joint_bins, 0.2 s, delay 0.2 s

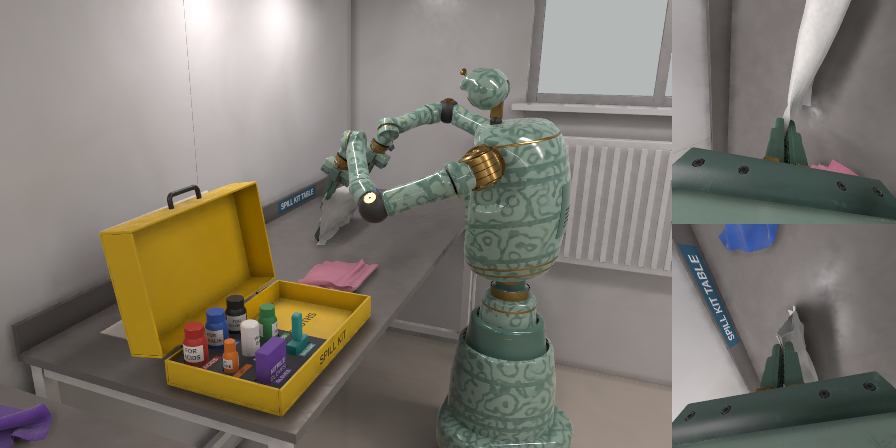R joints 120 33 -111 99 -123 78 -41, 598 -148 183, 47 1 -88, -88 1 -47, 4. L joints 73 24 -46 99 93 -135 9, 600 156 180, 47 0 -88, -88 0 -47, 3. Torso joints 288. Base. Camera -252 1864 667, 41 -86 -30, -90 -43 -1

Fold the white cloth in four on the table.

126 132 125 144 118 128 142 14 120 135 124 144 127 129 137 10 128 128 128 128
